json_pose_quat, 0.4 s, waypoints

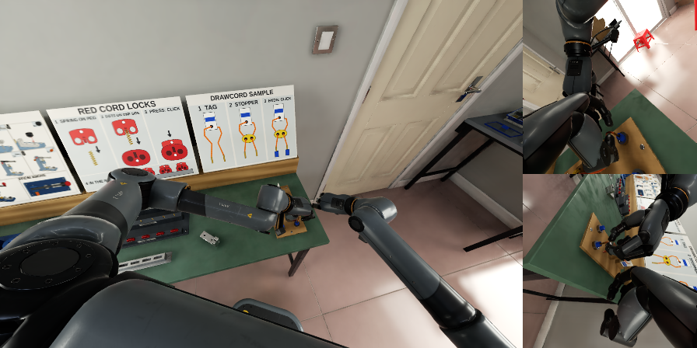R 548 -134 847, 57 -2 -82, 3 100 0, 6, tips 18 31 108, 25 62 109, 6 44 74, -13 41 66. L 461 -36 845, 12 -1 -99, -47 88 -7, 4, tips 17 -31 108, 25 -61 109, 6 -44 74, -13 -40 67. Base. Head 15 49. Camera 126 20 1456, 64 17 -75, 26 -97 0
{"right": {"position": [0.548, -0.134, 0.847], "rotation": [0.300, 0.016, 0.954, -0.005], "gripper": 0.006, "thumb": [0.018, 0.031, 0.108], "index": [0.025, 0.062, 0.109], "middle": [0.006, 0.044, 0.074], "ring": [-0.013, 0.041, 0.066]}, "left": {"position": [0.461, -0.036, 0.845], "rotation": [0.056, -0.244, 0.968, -0.020], "gripper": 0.004, "thumb": [0.017, -0.031, 0.108], "index": [0.025, -0.061, 0.109], "middle": [0.006, -0.044, 0.074], "ring": [-0.013, -0.040, 0.067]}, "base": [0.000, 0.000, 0.000], "head": [0.260, 0.850]}

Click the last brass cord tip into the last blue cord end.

{"right": {"gripper": 0.005, "index": [0.025, 0.061, 0.109], "middle": [0.006, 0.044, 0.075]}, "left": {"position": [0.460, -0.036, 0.870], "gripper": 0.005, "ring": [-0.013, -0.041, 0.066]}}
